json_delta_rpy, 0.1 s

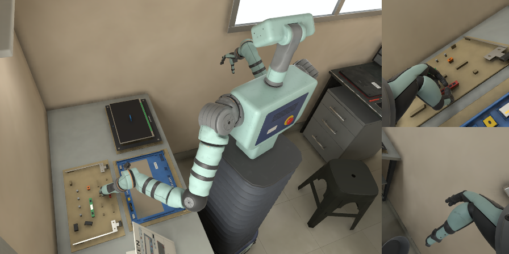R 467 -277 1061, 0 0 -100, 100 0 0, 81, tips 13 -10 103, 18 89 104, 3 90 105. L 234 586 832, 29 -7 -96, -26 -96 0, 0, tips 15 -29 91, 16 -47 92, 6 -37 59. Base. Camera -448 761 2005, 51 -45 -73, -59 -80 9

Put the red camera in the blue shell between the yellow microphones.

{"left": {"position": {"x": -0.9, "y": -0.4, "z": 0.9}, "index": {"index_x": -0.5, "index_y": -1.0, "index_z": 0.2}}}
